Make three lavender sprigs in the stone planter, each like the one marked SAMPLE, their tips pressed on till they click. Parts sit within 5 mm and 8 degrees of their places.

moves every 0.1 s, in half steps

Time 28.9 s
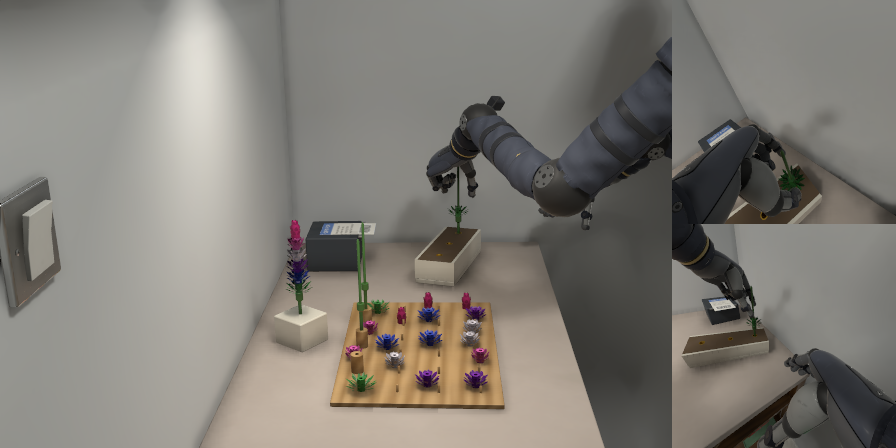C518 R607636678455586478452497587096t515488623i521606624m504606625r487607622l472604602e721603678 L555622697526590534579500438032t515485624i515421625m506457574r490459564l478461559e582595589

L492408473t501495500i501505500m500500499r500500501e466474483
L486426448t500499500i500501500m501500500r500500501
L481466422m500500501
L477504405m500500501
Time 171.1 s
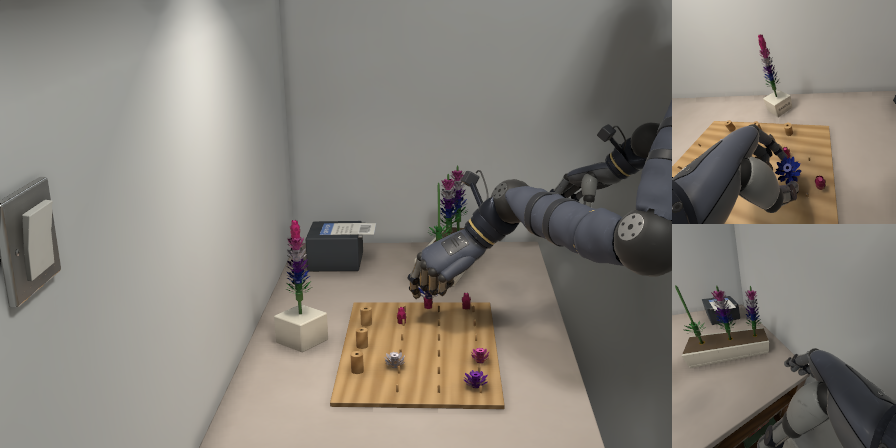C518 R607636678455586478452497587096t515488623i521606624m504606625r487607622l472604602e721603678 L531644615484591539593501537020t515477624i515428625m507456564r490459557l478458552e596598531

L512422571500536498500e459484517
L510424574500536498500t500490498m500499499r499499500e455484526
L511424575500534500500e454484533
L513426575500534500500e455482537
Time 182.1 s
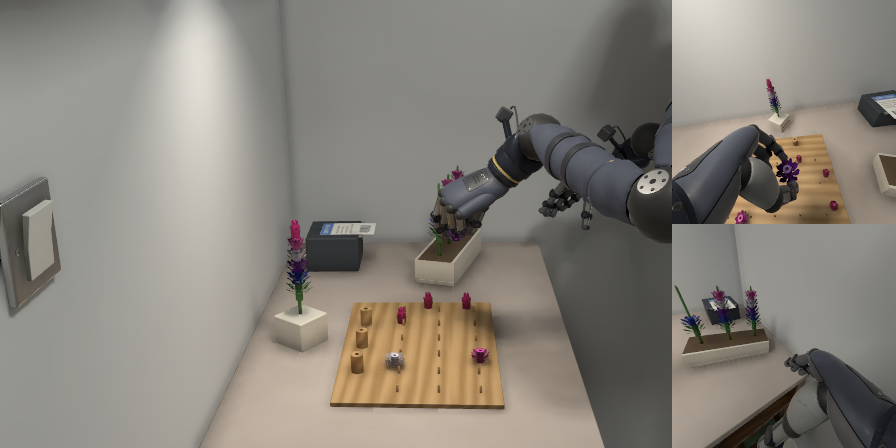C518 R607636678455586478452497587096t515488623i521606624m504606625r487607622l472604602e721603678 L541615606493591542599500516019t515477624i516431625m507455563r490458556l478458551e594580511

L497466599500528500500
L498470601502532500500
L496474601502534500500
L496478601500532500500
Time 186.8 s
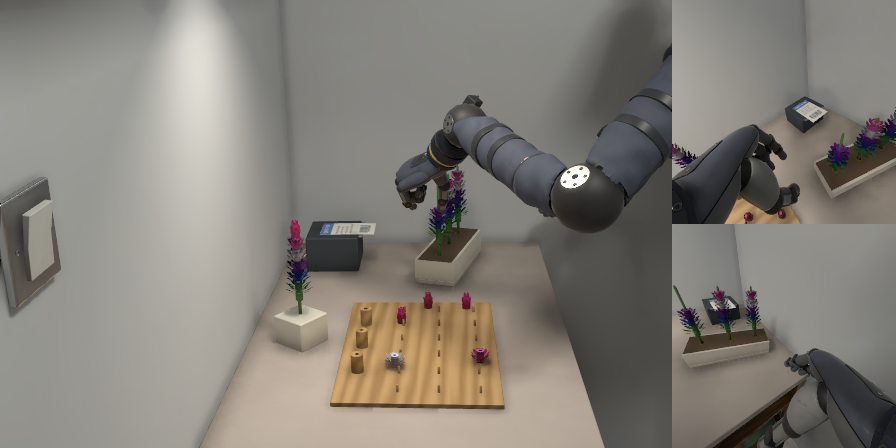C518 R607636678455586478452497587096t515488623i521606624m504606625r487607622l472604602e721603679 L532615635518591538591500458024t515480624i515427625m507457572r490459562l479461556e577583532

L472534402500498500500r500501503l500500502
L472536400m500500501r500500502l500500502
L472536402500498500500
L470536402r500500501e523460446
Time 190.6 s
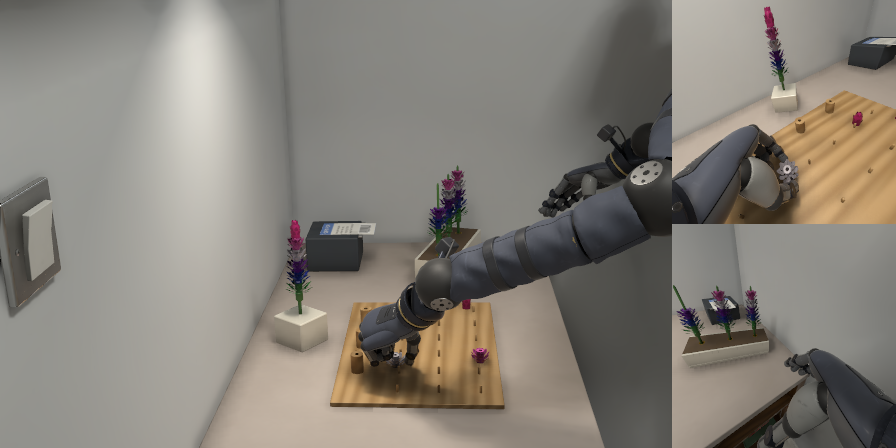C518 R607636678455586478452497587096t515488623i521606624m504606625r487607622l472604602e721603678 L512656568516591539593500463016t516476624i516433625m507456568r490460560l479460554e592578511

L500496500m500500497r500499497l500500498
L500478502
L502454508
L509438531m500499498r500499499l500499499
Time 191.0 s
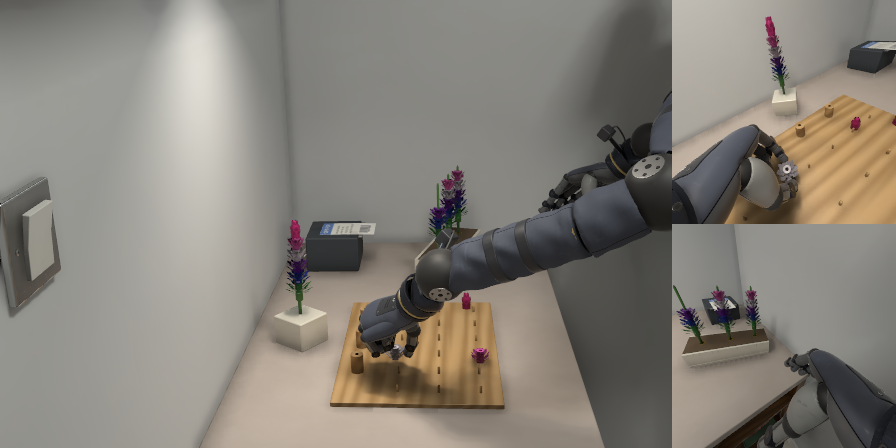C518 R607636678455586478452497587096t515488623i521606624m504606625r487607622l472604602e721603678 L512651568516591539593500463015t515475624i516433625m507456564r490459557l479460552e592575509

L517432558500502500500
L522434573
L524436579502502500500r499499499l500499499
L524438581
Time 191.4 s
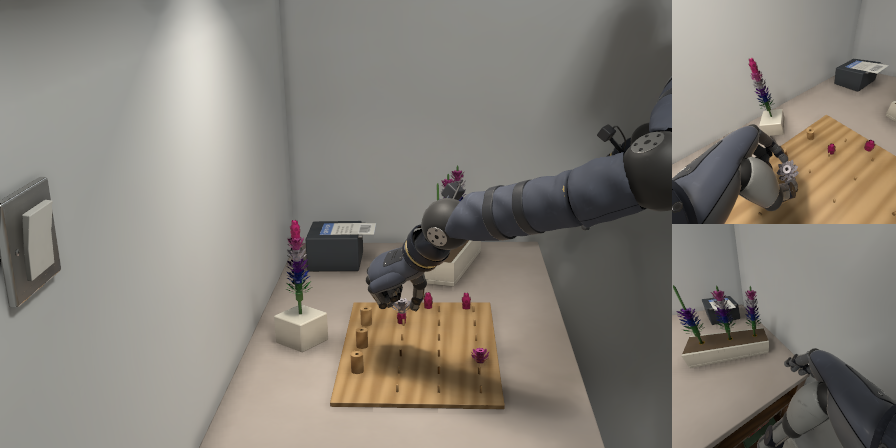C518 R607636679455586478452497587096t515488623i521606624m504606625r487607622l472604602e721603678 L517636583516591539592500461015t515475624i516433625m507455563r490458556l478459551e590568506

L522440581500502500500
L522440581500502500500e479502517
L525442583502502498500
L525446585
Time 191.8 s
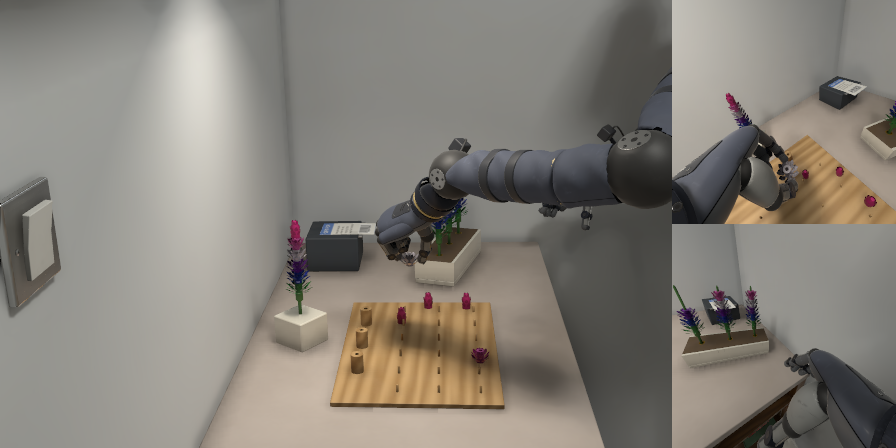C518 R607636678455586478452497587096t515488623i521606624m504606625r487607622l472604602e721603678 L522623601517591539592500460015t515475624i516433625m507455563r489458556l478458551e586569510

L523448587500502500500
L526454589
L526460590500502500500
L527464592
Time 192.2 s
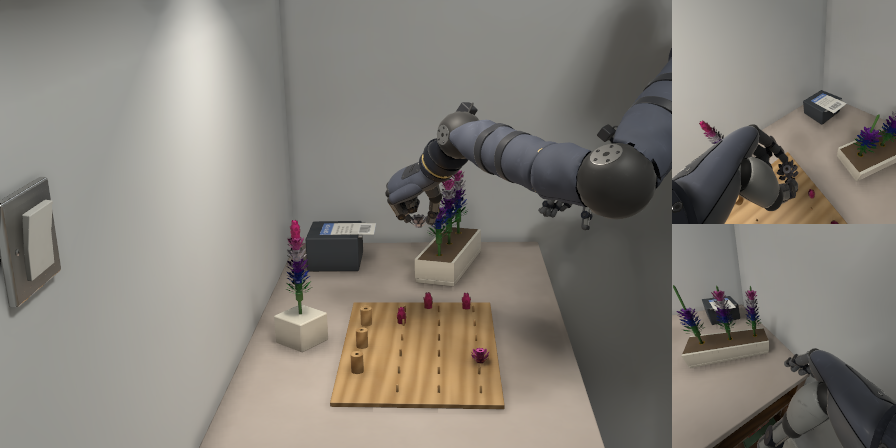C518 R607636678455586478452497587096t515488623i521606624m504606625r487607622l472604602e721603678 L527613620517591538591500459015t515475624i516433625m507455563r489458556l478458551e579575520

L527468594500504500500
L528474596
L528480598500502500500
L528482598500502500500e472518584
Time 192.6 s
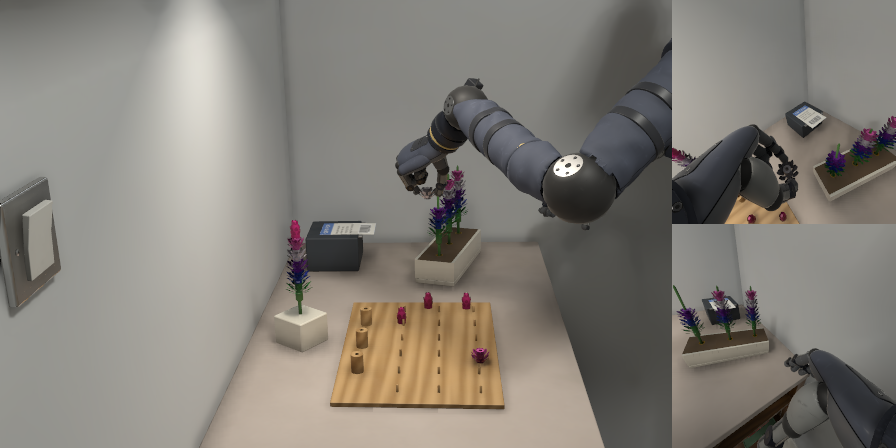C518 R607636678455586478452497587096t515488623i521606624m504606625r487607622l472604602e721603678 L534607641518591538591500458015t515475624i516433625m507455563r489458556l478458551e573581537

L529484596e474512586
L528486588500502500500
L523490577
L516498554
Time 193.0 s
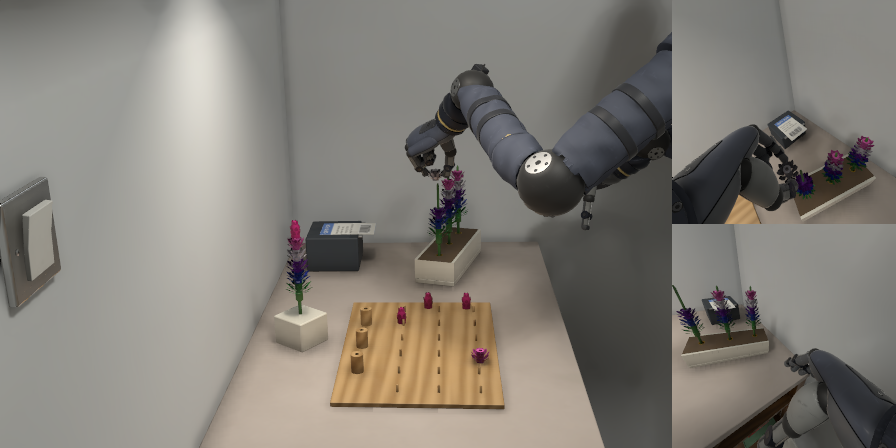C518 R607636679455586478452497587096t515488623i521606624m504606625r487607622l472604602e721603678 L540604661519591538590499456015t515475624i516433625m507455563r489458556l478458551e568584555

L508504529
L505504511
L500502502t502489498i501510498r500499500
hold
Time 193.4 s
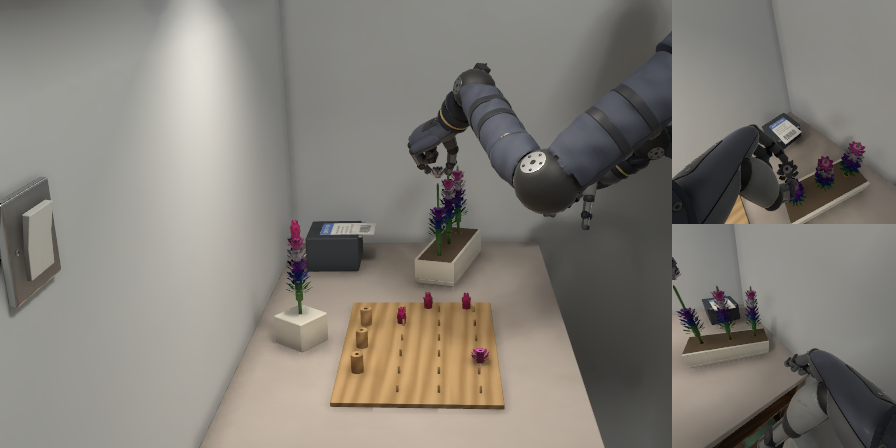C518 R607636678455586478452497587096t515488623i521606624m504606625r487607622l472604602e721603678 L541605665519591538590500456016t515475624i516433625m507455563r490457556l478458551e568584559

hold
L500506500
L500514500
L500518500
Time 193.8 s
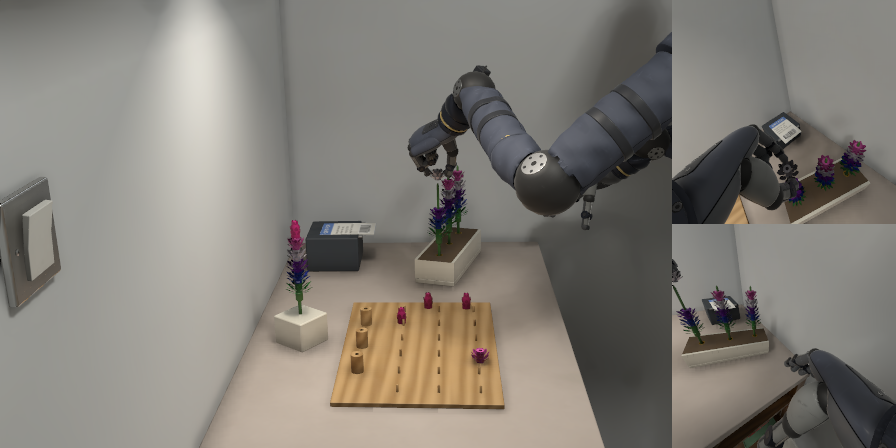C518 R607636679455586478452497587096t515488623i521606624m504606625r487607622l472604602e721603678 L541606665519591538590500456015t516474624i515432625m507455563r490457556l478458551e569585559

L500520500
L500524500
L502528500
L502532500
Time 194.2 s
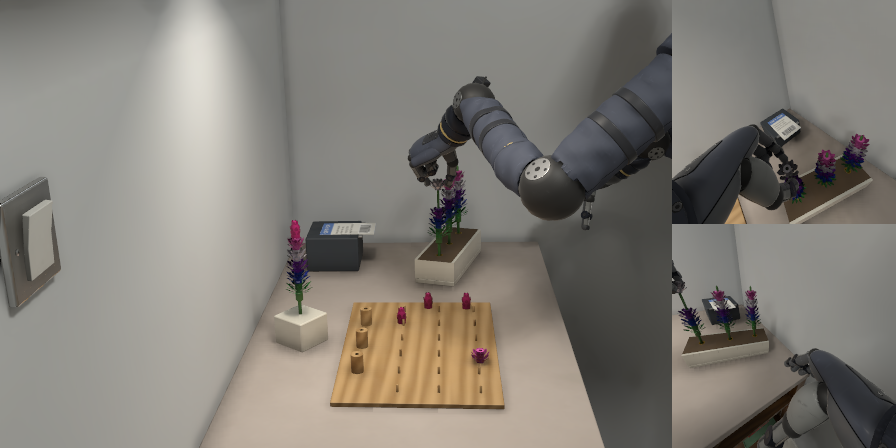C518 R607636679455586478452497587096t515488623i521606624m504606625r487607622l472604602e721603678 L541611665519591538590500456015t516474624i515433625m507455563r490457556l478458551e571587558

L500536500
L500538500
L500532500t500492498i501508498
L502520500t500497499i500503499
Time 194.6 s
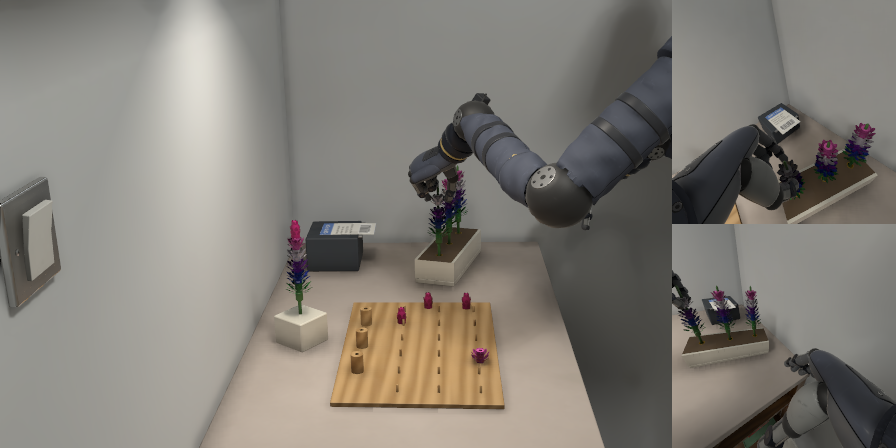C518 R607636678455586478452497587096t515488623i521606624m504606625r487607622l472604602e721603678 L541619665519591538590500456015t516474624i515432625m507455563r490457556l478458551e573590558

Lt500501500i500499500
L500500500t500502500i500498500
Lt500503500i500497500
hold
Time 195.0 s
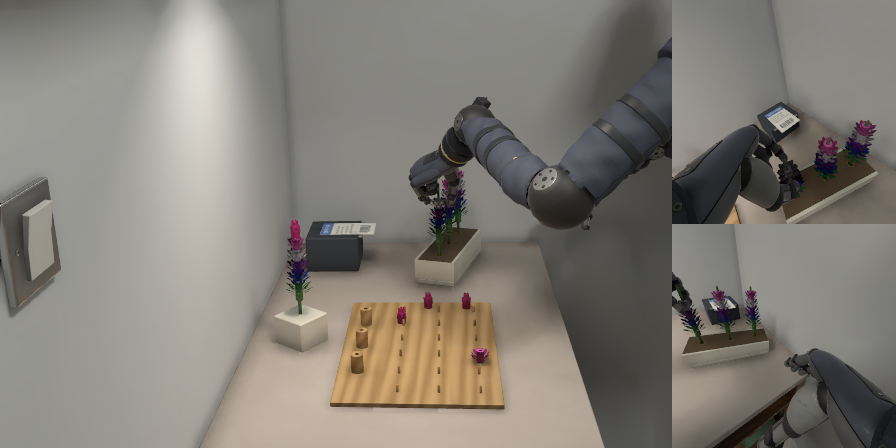C518 R607636678455586478452497587096t515488623i521606624m504606625r487607622l472604602e721603678 L541620665519591538590500456019t516477624i515430625m507455563r490457556l478458551e573590558

Li500498500m500501502r500501502l500501501
Lm500501506r500502504l500502504
Lt499501500m500502507r501503505l501503504
Lm500501507r500501506l501501505
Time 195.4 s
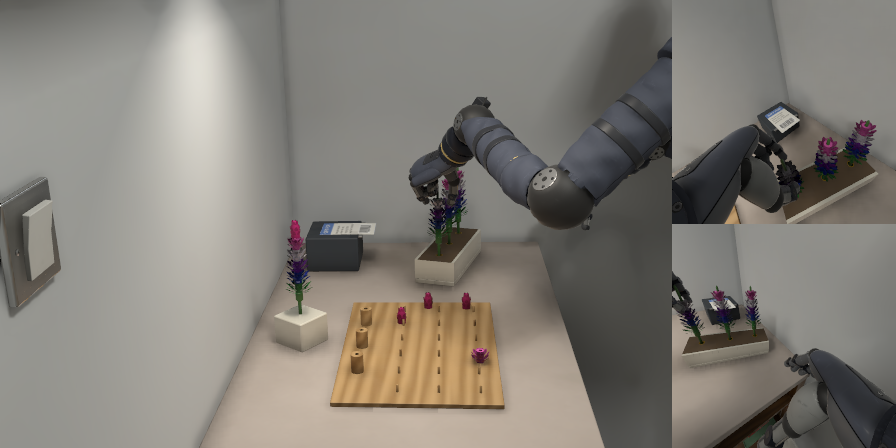C518 R607636678455586478452497587096t515488623i521606624m504606625r487607622l472604602e721603678 L541620665519591538590500456021t516478624i515428625m507457567r490459559l478460553e573590558

Lm499500505
Lm499499504r500499503l501500503
Lr500500502l500500502
L500496500l500500502
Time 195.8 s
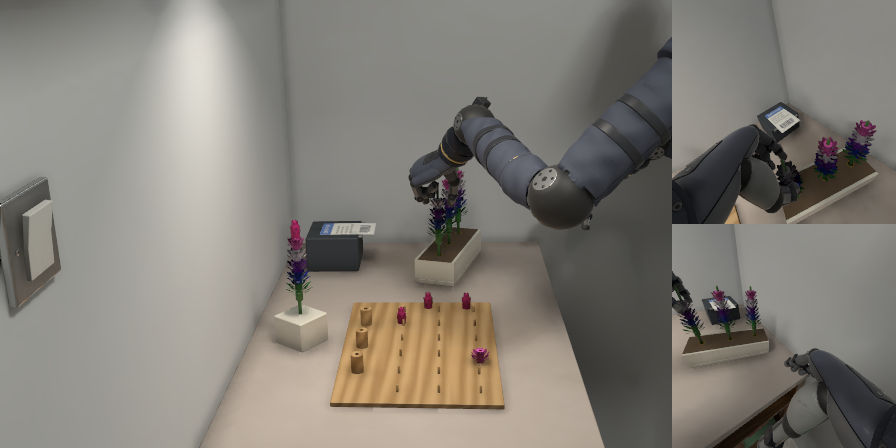C518 R607636678455586478452497587096t515488623i521606624m504606625r487607622l472604602e721603678 L541620665519591538590500456021t515479624i515428625m506457573r490459564l479461558e573590558

L500476500r500501501e489486498
L499454496
L496448474500496500500r500500501
L491456449500490500500
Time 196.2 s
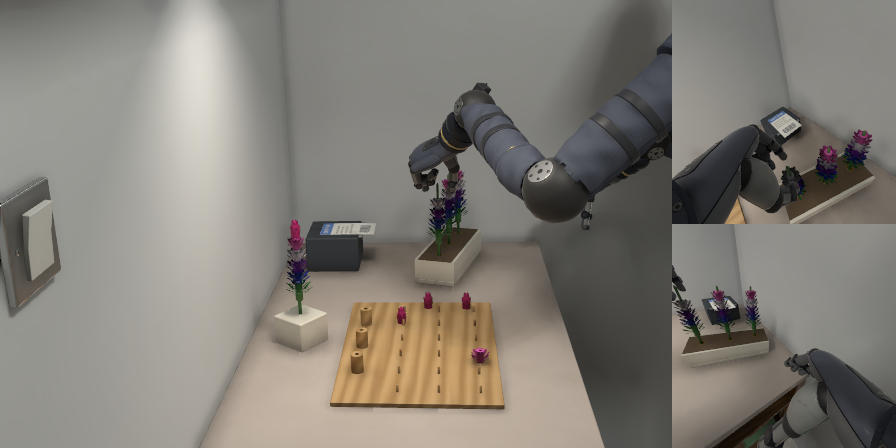C518 R607636679455586478452497587096t515488623i521606624m504606625r487607622l472604602e721603678 L541613664518591538590500457022t515479624i515428625m506457574r490460566l478461559e571587556

L487486423500484500500
L484516407500480500500
L482528402500478500500
L482530402500478500500e533492417
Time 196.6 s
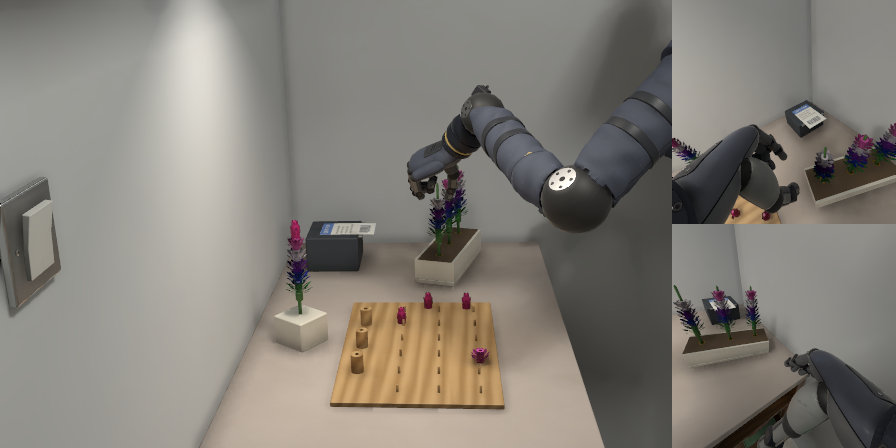C518 R607636678455586478452497587096t515488623i521606624m504606625r487607622l472604602e721603679 L537612646513591540595500469022t515479624i515428625m506457574r490460566l478461559e576587540

L487530403500478500500e535488418
L491532404500478500500e538486422
L497534402500478500500
L501534403500476500500
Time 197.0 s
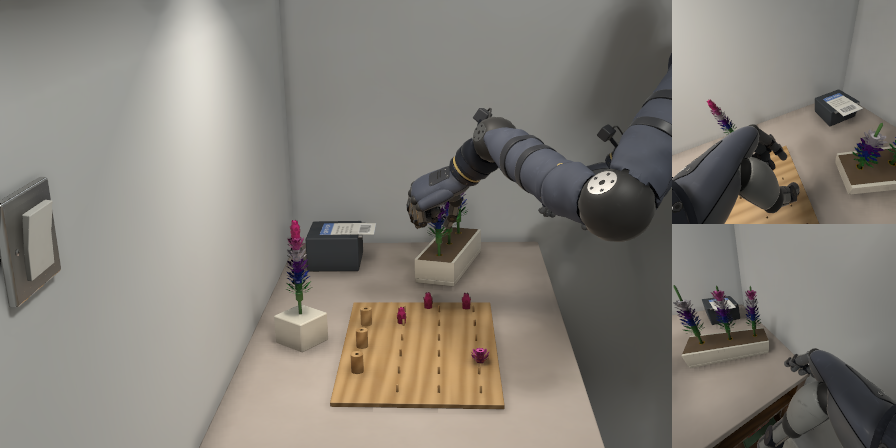C518 R607636678455586478452497587096t515488623i521606624m504606625r487607622l472604602e721603679 L534620622505591542599501488022t515479624i515428625m506457574r490460566l478461559e584583522

L507536404500478500500
L512538405500478500500
L518540406500478498500
L522542407500480498500
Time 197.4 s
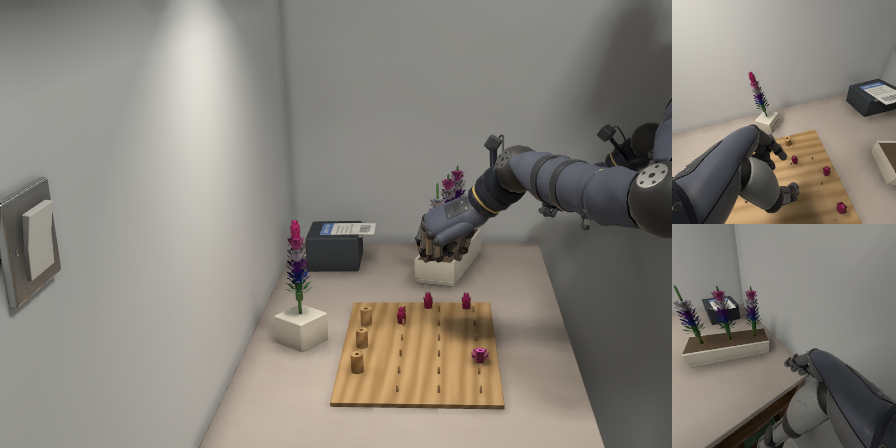C518 R607636678455586478452497587096t515488623i521606624m504606625r487607622l472604602e721603679 L536627604498590543600500503022t515479624i515428625m506457574r490460566l478461559e595577508

L525540410500480500500e542454448
L530540411500480500500e537452455
L531542411498480500500e534452460
L530544413498480500500
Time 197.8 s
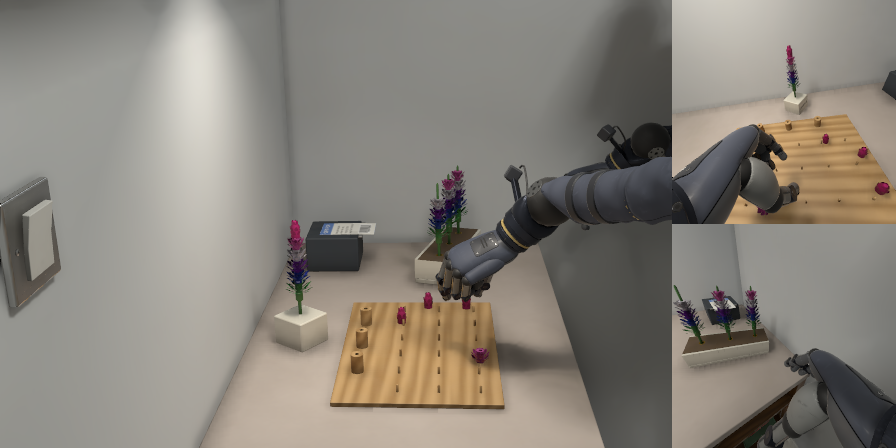C518 R607636678455586478452497587096t515488623i521606624m504606625r487607622l472604602e721603679 L542637581491591542598500520022t515479624i515428625m506457574r490460566l478461559e604567497

L524548425500482500500
L518550443500486500500
L510542469500492500500
L504532491
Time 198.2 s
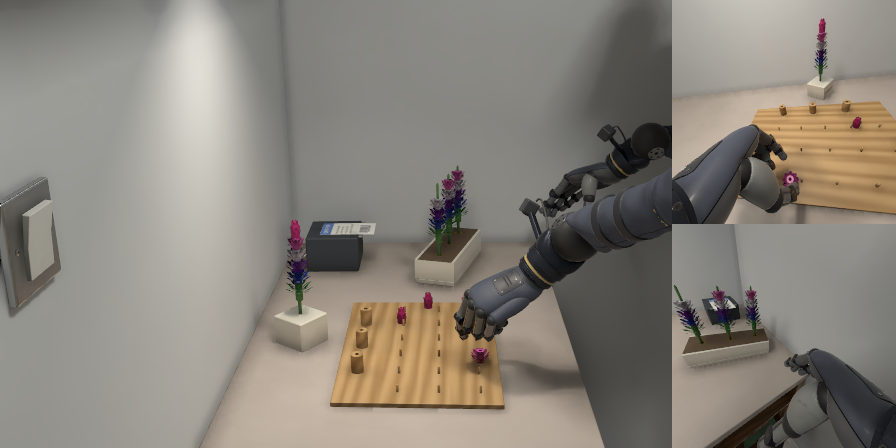C518 R607636678455586478452497587096t515488623i521606624m504606625r487607622l472604602e721603679 L546647568487590541595500530022t515479624i515428625m506457574r490460566l478461559e609564494

L500518500
hold
hold
hold
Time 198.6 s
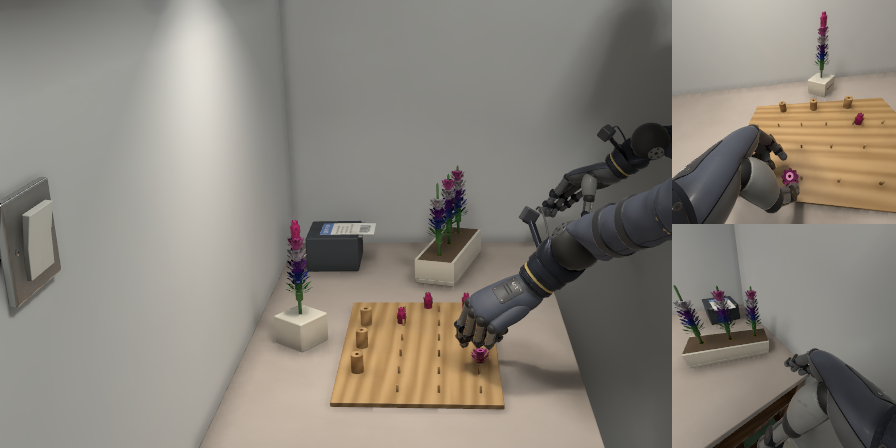C518 R607636678455586478452497587096t515488623i521606624m504606625r487607622l472604602e721603678 L546649568487590541595500530022t515479624i515428625m506457574r490460566l478461559e610566495

L502514500
L504530499
L504530499
L502522500
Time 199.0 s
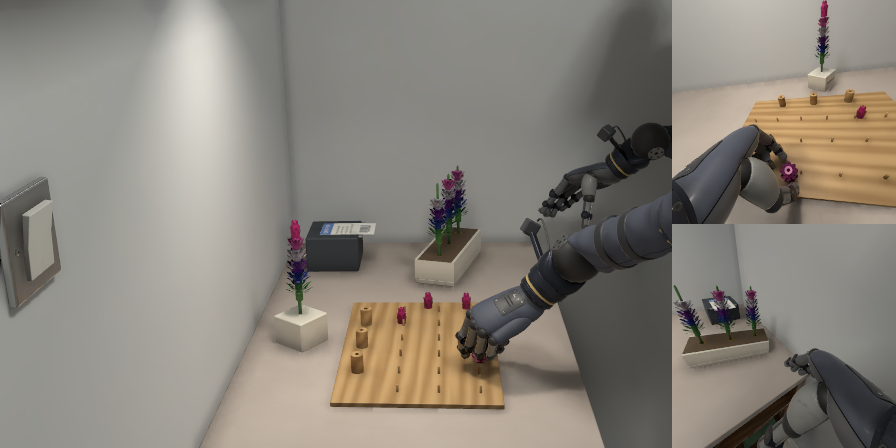C518 R607636678455586478452497587096t515488623i521606624m504606625r487607622l472604602e721603678 L547655568487590541595500530022t515479624i515428625m506457574r490460566l478461559e612570496

L500512500
hold
hold
Lt500496500i500504500
Lt500493500i500508500
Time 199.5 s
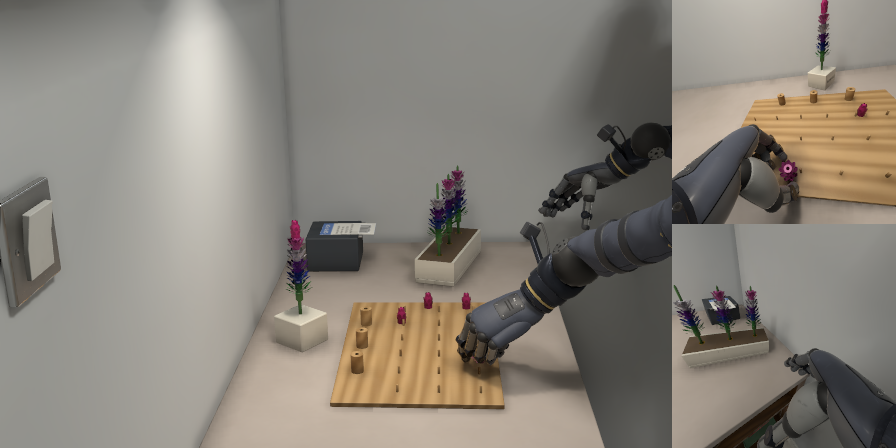C518 R607636678455586478452497587096t515488623i521606624m504606625r487607622l472604602e721603678 L547656568487590541595500530019t515477624i515430625m506457574r490460566l478461559e612572497

Lt500496499i500504499m500500499r500500499
Lt500499500i500502500m500500501r500501500
Lt500498499i500504499m501500500
Lt501493499i501508499m500500498r500500498l501500498
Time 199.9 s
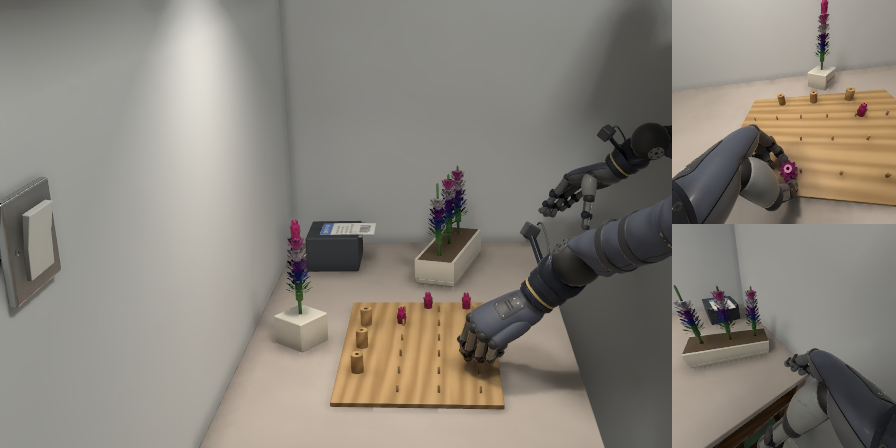C518 R607636678455586478452497587096t515488623i521606624m504606625r487607622l472604602e721603678 L546656568487590541595500530016t515475624i515432625m506457574r490460566l478461559e612572497

Lt501489498i502511497m500500497r500500497
Lm500500497r500500497l501500497
Lt500489498m500500497r500500497
Li500510498m500500497r500500497l500500498
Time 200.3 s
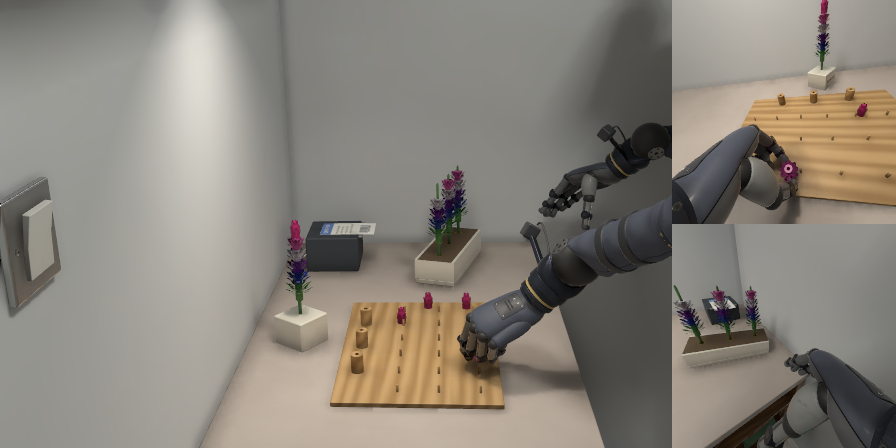C518 R607636678455586478452497587096t515488623i521606624m504606625r487607622l472604602e721603678 L546656568487590541595500530013t515474624i516434625m506457570r490460562l479461556e612571497

Lm500500497r500500497l500500498
L500496502m500500497r500500497l500499498
L501474504
L498450511m500500497r500499498l500499498
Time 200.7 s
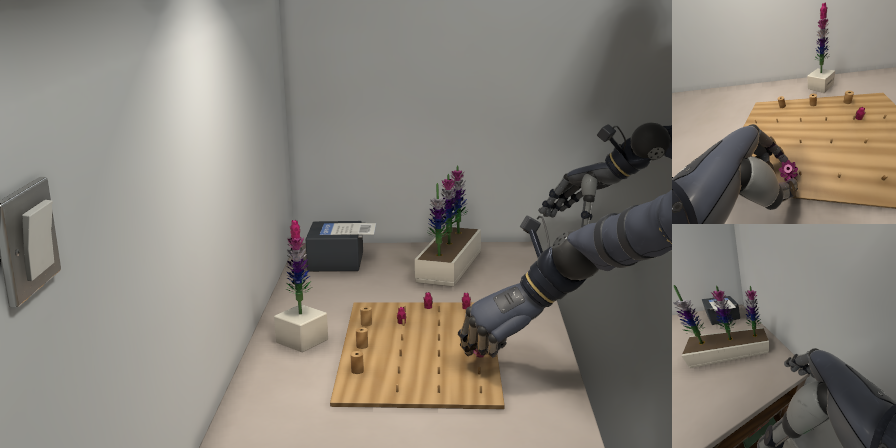C518 R607636678455586478452497587096t515488623i521606624m504606625r487607622l472604602e721603678 L547652569487590541595500530013t515473624i515434625m506457566r490460559l479460554e612570496

L498436535500508500500t501494498i502507498m500500497r500499498l500499498
L494430565500516500500t500497499i501504499m500499498r500499499e466484503
L493430579500520500500m500499501r499498500
L492432584500520500500t500494499i500505499l500500501
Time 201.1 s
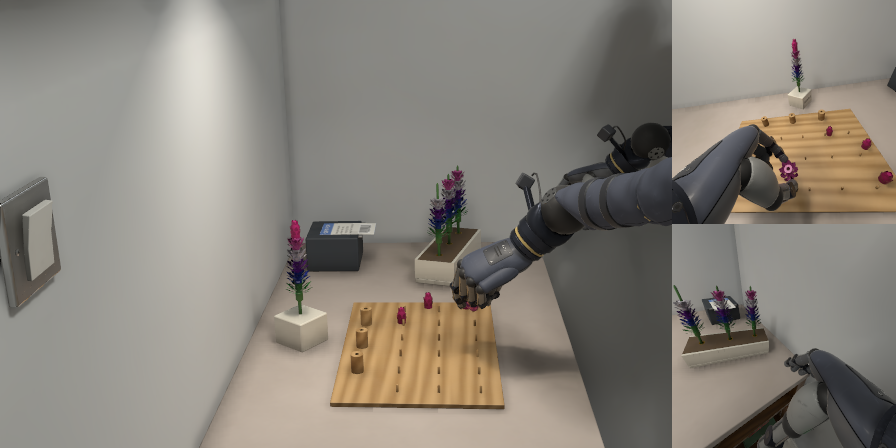C518 R607636679455586478452497587096t515488623i521606624m504606625r487607622l472604602e721603678 L545637583491591542598500519015t515474624i515433625m507456565r490459558l478459552e605567497

L492432586500520500500t501493499i501506499m500500501
L495434587500520500500t501492498i501507498m500500499r500499499l501500500
L493436590500518500500t501491498i501509498l500500499
L494440592500518500500i501510498m500499498
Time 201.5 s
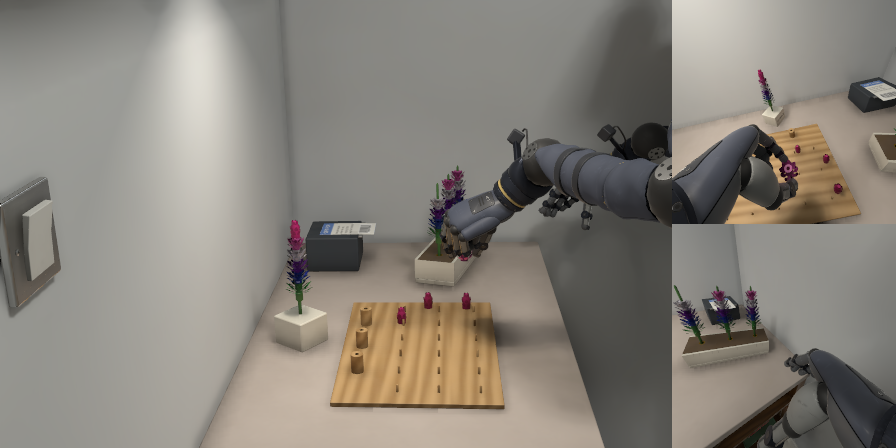C518 R607636678455586478452497587096t515488623i521606624m504606625r487607622l472604602e721603678 L544622602497591542600501505014t515474624i515434625m507456564r490457557l478459552e598575505

L492444594502520500500r500499499
L492450594502520500500t500490498l500499499e444532572
L491454596500522500500
L492460600500524500500t500492498i501508498r500500499
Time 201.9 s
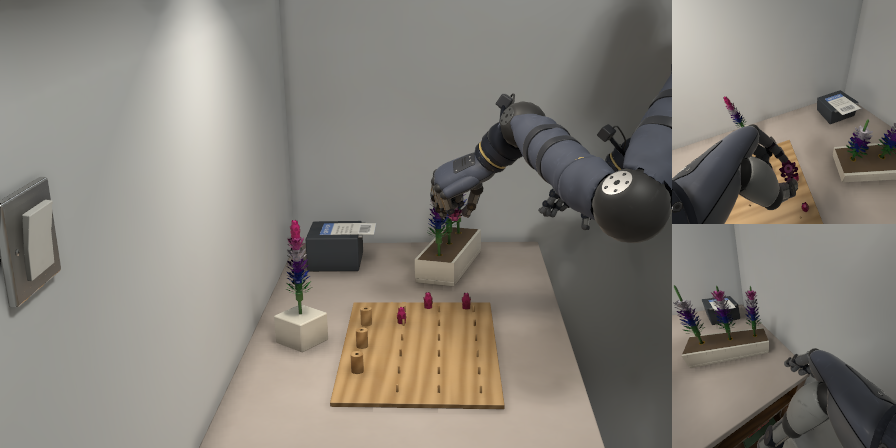C518 R607636678455586478452497587096t515488623i521606624m504606625r487607622l472604602e721603678 L543612623505591542599500488014t515473624i515434626m507455563r490457556l478458551e586583520

L492468604500526500500t500496499i501505499
L490472605500528500500i501504499m500501502r500501501l501501501
L491478607502526500500r500501502l501501502
L492482604502524500500t501494499i501506498
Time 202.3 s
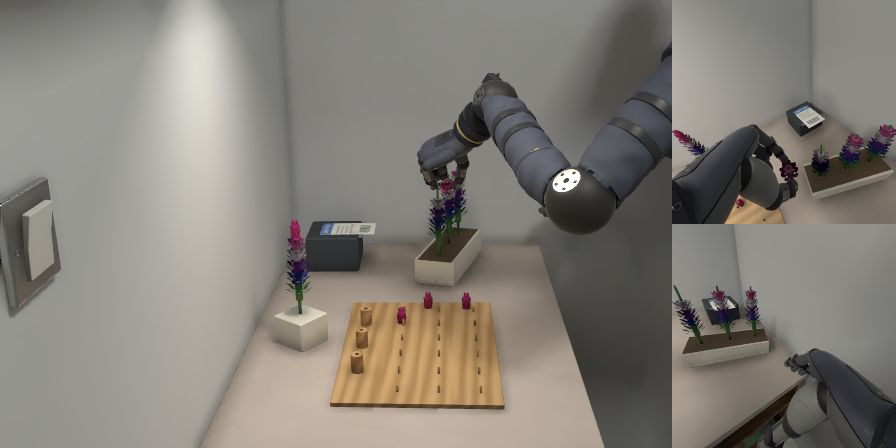C518 R607636678455586478452497587096t515488623i521606624m504606625r487607622l472604602e721603678 L542606647514590540595500468015t515474624i515433625m507456565r490458558l478459552e576587541

L493484598500522500500t501493499i501507498
L493486588500518502500t501491498i501508498m500499499r500500499l500500499e470488576
L495496561502514502500t500490498i501509498r500499498
L497504531502508500500t500489497i501510497
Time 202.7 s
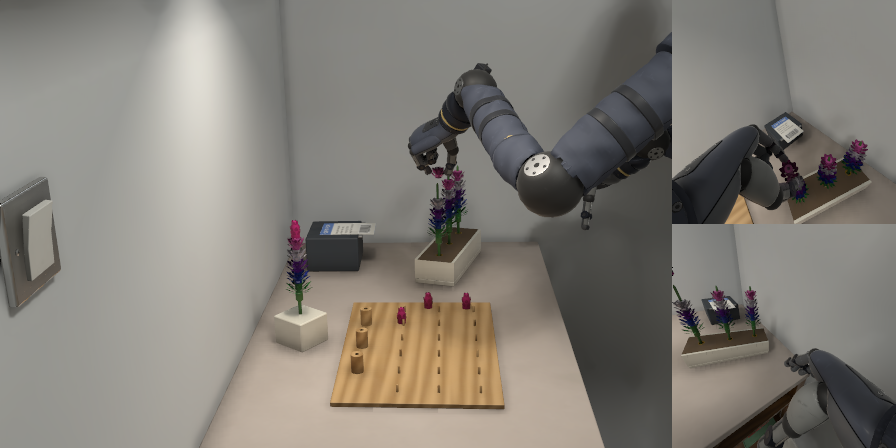C518 R607636679455586478452497587096t515488623i521606624m504606625r487607622l472604602e721603678 L540605663519590538590500456014t515474624i515434625m507455564r490457557l478459552e569585557

L499506513m500500499
Li501511497l500499499
Lt501493499i501507499
Lt501496499i501504499m500500501l501500501
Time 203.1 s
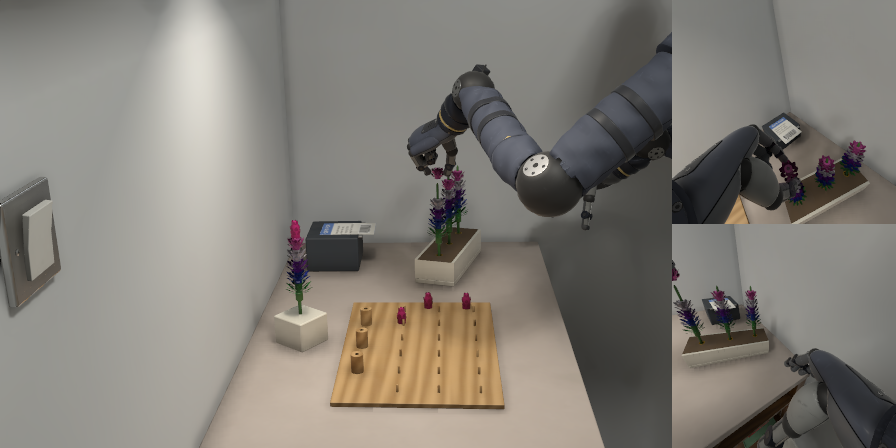C518 R607636678455586478452497587096t515488623i521606624m504606625r487607622l472604602e721603678 L540605664519590538590500456014t515473624i515434625m507455563r490457556l478458551e569585558

Lt500496499m500501502r500501502l501501502
L500504498m500501503
L499510496r500501502l500501502
L500518498
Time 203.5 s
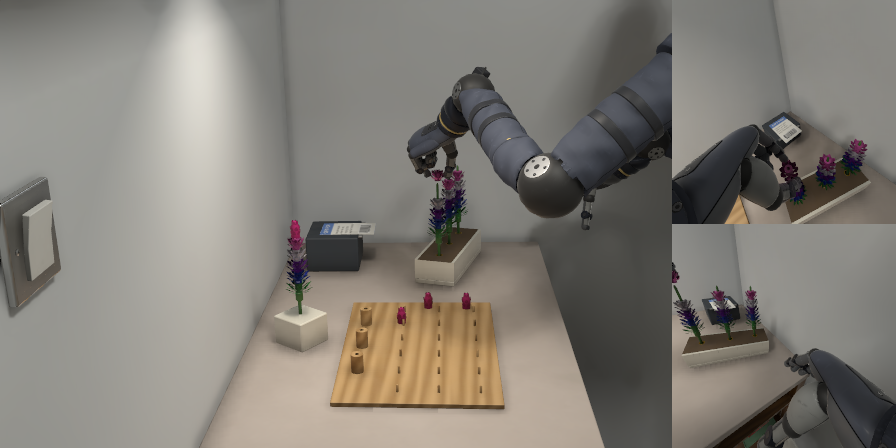C518 R607636678455586478452497587096t515488623i521606624m504606625r487607622l472604602e721603678 L540606664519590539590500456014t515474624i515433625m507456566r490458558l478459553e570586558

L500522500
L502524502
L502524502
L500526502
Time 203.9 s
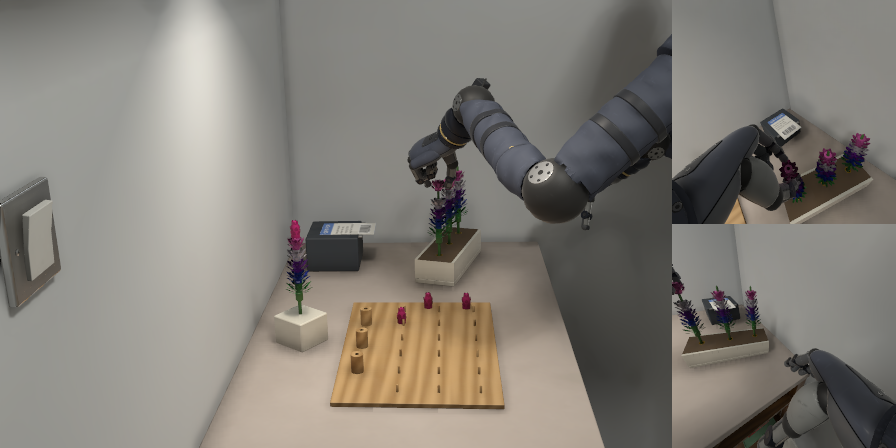C518 R607636679455586478452497587096t515488623i521606624m504606625r487607622l472604602e721603678 L540612664519590539590500456014t515474624i515433625m507456566r490458559l478460554e571588558

L500528500t500496500i500504500
L500518500t500499500i500501500
Lt500501500i500499500
Lt500501500
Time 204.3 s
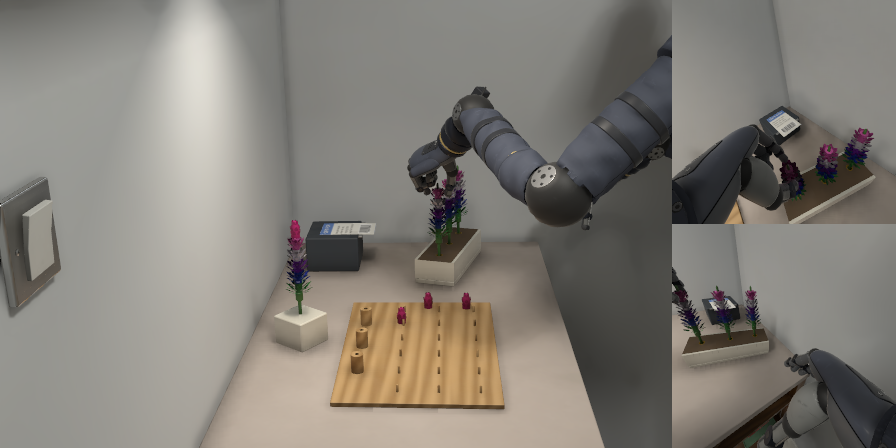C518 R607636678455586478452497587096t515488623i521606624m504606625r487607622l472604602e721603678 L540615664519590539590500456016t515475624i515432625m507456566r490458559l478460554e573589557

hold
hold
L500490500
L500482500
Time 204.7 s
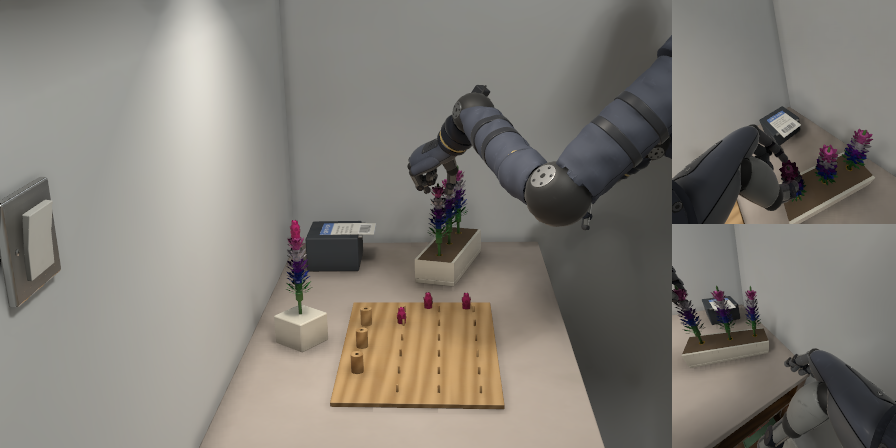C518 R607636678455586478452497587096t515488623i521606624m504606625r487607622l472604602e721603678 L540614664519590539590500456017t515476624i515432625m507456566r490458559l478460554e572589557

L500482500
L500486500
L500492500
hold
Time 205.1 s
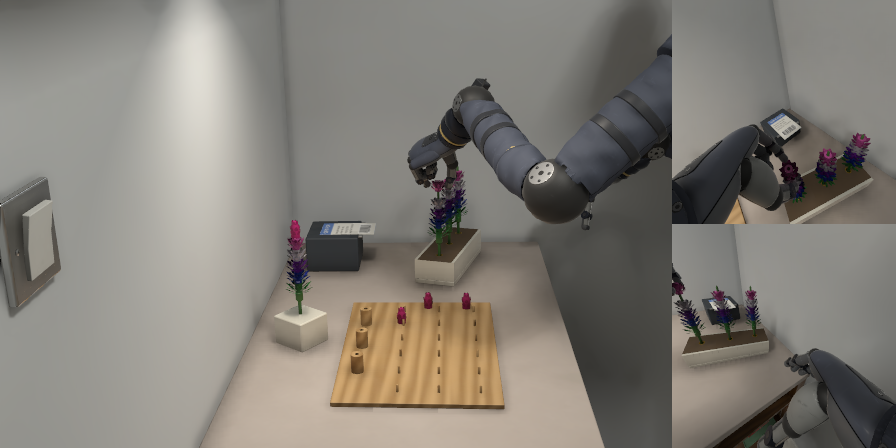C518 R607636678455586478452497587096t515488623i521606624m504606625r487607622l472604602e721603678 L540611664519590539590500456017t515476624i515432625m507456566r490458559l478460554e572588558

hold
Lt500501500i500498501
Lt500509502i500489502m499502512
Lt500522502i503478502m498492538r500500502l500500501
Lt500529500i505471499m498464554r500502503l500500502
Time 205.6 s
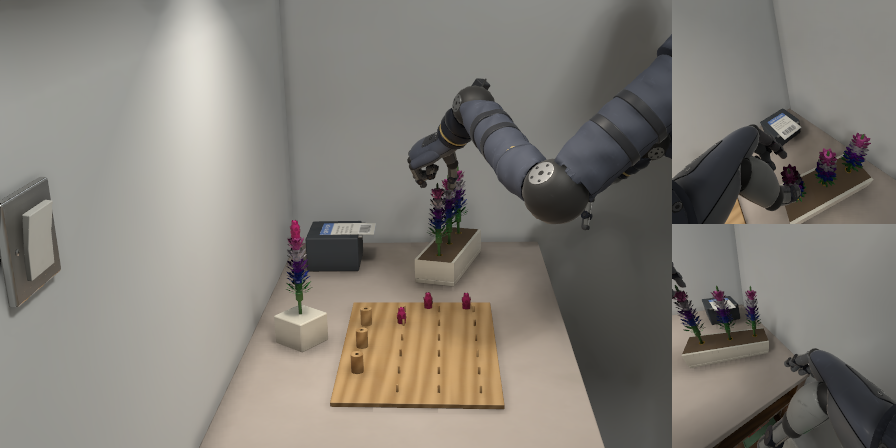C518 R607636678455586478452497587096t515488623i521606624m504606625r487607622l472604602e721603678 L540611664519590539590500456032t515486626i516419628m506458583r490458559l478460554e572588558

Lt500526497i504478498m500439543r500502504
Li506485497m502447519r500502504l501502503
Lt500507498m502474501r500500502l501502503
Lm501491499r500500502l501501503
